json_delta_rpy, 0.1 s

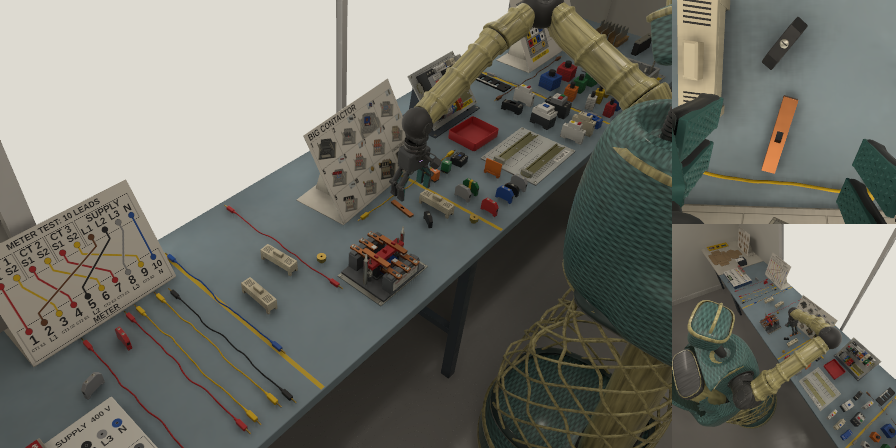R 633 161 103, 1 0 -100, 14 99 0, 90. Base. Camera -259 1376 1298, 52 -53 -67, -71 -70 0

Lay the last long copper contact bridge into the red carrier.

{}
